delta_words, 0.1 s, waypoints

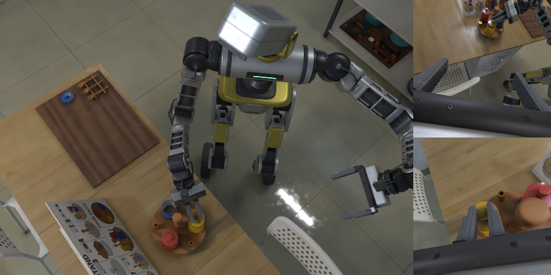R -12 1367 352, 30 64 -70, -92 0 -39, 17. L 414 1131 356, -76 64 -9, -14 -4 99, 110. Base. Camera 1511, 2 90 43, 100 -2 0

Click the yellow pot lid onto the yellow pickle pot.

R left 1 down 6 near 1 tipaway 0 close 17 B500500500
